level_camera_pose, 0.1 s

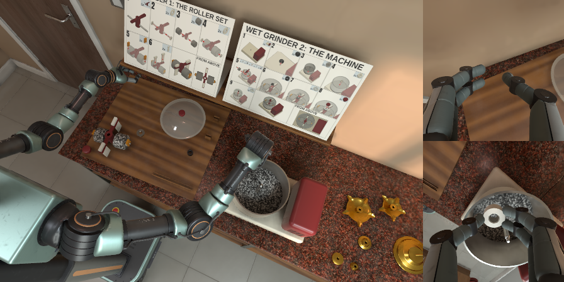R 152 1036 327, -1 100 4, 95 0 30, 25, tips 0 -22 145, 12 21 146, -12 20 146. L -384 1134 839, 49 63 60, 69 13 -71, 26, tips 0 22 145, 12 -20 146, -12 -21 146. Base. Camera 1300, 0 92 38, 100 0 0
R538759332499600504595500530025t500500500i500500500m500500500 L404783460549563560569513429026t500500500i500500500m500500500 B500500500

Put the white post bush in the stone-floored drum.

R545757322500600502595499532011t500512496i500489497m500490497 L404783460549563560569513429025m500501500
